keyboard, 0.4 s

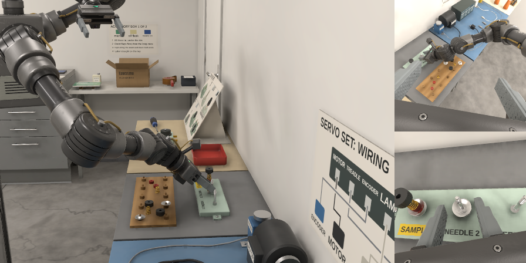R 39 542 1238, 72 66 22, 30 0 -95, 42. L -301 79 1403, 43 58 -69, -85 0 -53, 110. Camera 1389, 0 28 96, 100 -1 0

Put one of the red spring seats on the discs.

R> a81 r19 w23 i1 q2 l2 x15
